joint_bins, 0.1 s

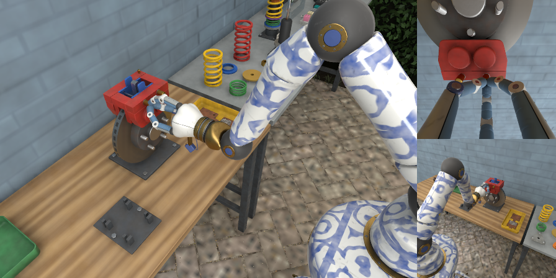R joints 6 42 12 119 2 -71 -69, 703 31 272, 100 1 1, -1 87 50, 1, tips 0 -9 145, 8 5 145, -7 4 146. Torso joints 534. Base. Camera 214 472 780, 41 -58 -70, -82 -57 -2

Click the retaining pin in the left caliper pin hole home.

128 124 128 139 128 121 129 63 128 113 129 142 136 130 113 137 129 128 128 128 128
